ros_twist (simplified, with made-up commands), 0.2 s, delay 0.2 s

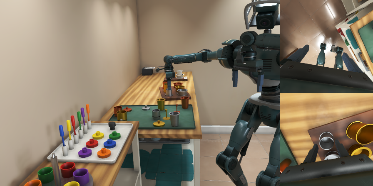R 231 -620 85, 2 -1 -100, -59 -81 0, 56. L 391 143 252, 0 0 -100, 0 -100 0, 110. Base. Camera 1340 806 536, -50 -83 -26, -85 53 -7

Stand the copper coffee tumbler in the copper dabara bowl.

right_twist: {linear: {x: 0.062, y: 0.216, z: 0.029}, angular: {x: 0.00, y: 0.00, z: 0.00}}
right_gripper: {position: 0.074}
left_twist: {linear: {x: 0.000, y: 0.000, z: 0.000}, angular: {x: 0.00, y: 0.00, z: 0.00}}
left_gripper: {position: 0.110}
cmd_vel: {linear: {x: 0.000, y: 0.000}, angular: {z: 0.00}}
